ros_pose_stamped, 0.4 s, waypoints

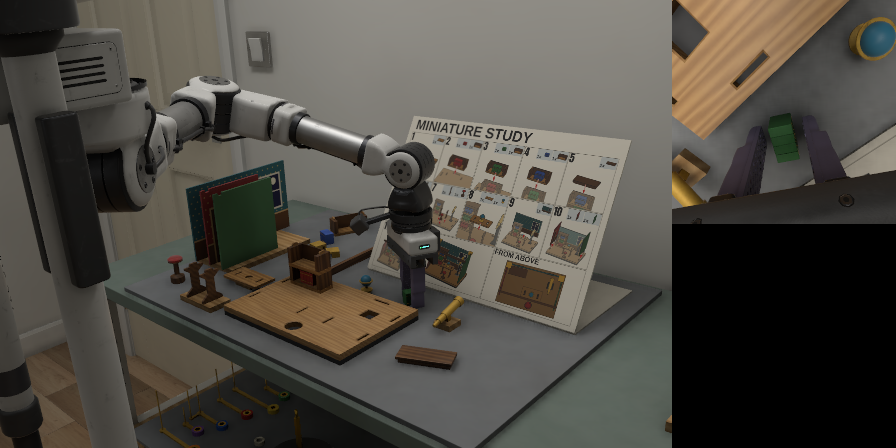R 677 -129 23, -1 0 -100, 49 87 0, 34. Base. Camera -173 -848 543, 65 68 -33, 71 -70 -7
pose: {position: {x: 0.6768, y: -0.1288, z: 0.0232}, orientation: {x: -0.252, y: -0.968, z: -0.001, w: 0.004}}
gripper: {position: 0.0338}
base: {forward: 0.0000, left: 0.0000, turn_left: 0.000}

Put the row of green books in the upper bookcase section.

pose: {position: {x: 0.6767, y: -0.1283, z: 0.0641}, orientation: {x: -0.076, y: -0.997, z: -0.001, w: 0.003}}
gripper: {position: 0.0498}
base: {forward: 0.0000, left: -0.0001, turn_left: 0.000}
